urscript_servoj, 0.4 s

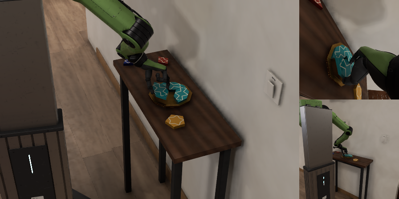R joints -41 46 97 -83 94, 97 -534 48, -45 -13 -88, 18 -98 5, 34, tips 14 12 125, 15 77 125, 6 45 63, -10 43 56. Torso joints 901. Base. Camera -1524 -173 1209, 79 -15 -59, -19 -98 0
servoj([-0.7214, 0.8002, 1.7011, -1.4418, 1.6372])
rq_move(165)
set_thumb([0.014, 0.012, 0.125])
set_index([0.015, 0.077, 0.125])
set_middle([0.006, 0.045, 0.063])
set_ring([-0.010, 0.043, 0.056])
set_torso([0.901])
set_base([0.000, 0.000, 0.0000])

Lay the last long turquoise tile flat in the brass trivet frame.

servoj([-0.7033, 0.7826, 1.6564, -1.3894, 1.5953])
rq_move(206)
set_thumb([0.015, 0.032, 0.122])
set_index([0.017, 0.059, 0.121])
set_ring([-0.010, 0.042, 0.056])
set_base([0.000, 0.000, -0.0004])
